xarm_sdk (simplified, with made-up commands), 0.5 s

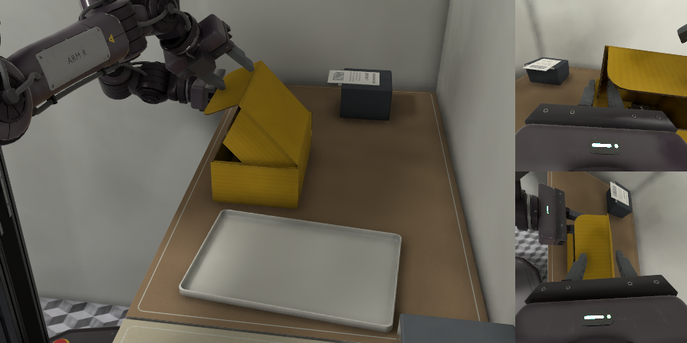R 382 35 197, 61 44 -67, 79 -20 59, 54. L 432 127 117, 97 -23 -5, -22 -97 3, 22. Base. Camera 336 -977 593, 7 86 -51, 100 -9 -1
right.set_servo_cartesian([382.4, 35.1, 196.6, 138.6, -27.5, 98.0])
right.set_gripper_position(419)
left.set_servo_cartesian([432.2, 127.3, 117.4, 153.3, -86.6, 13.7])
left.set_gripper_position(172)
base.move(0.0, 0.0, 0.0)

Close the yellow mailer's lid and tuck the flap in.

right.set_servo_cartesian([383.5, 34.4, 195.6, 138.5, -27.4, 98.0])
right.set_gripper_position(420)
left.set_servo_cartesian([395.6, 149.1, 125.5, 164.4, -85.0, 4.6])
left.set_gripper_position(2)
base.move(0.1, 0.2, 0.0)
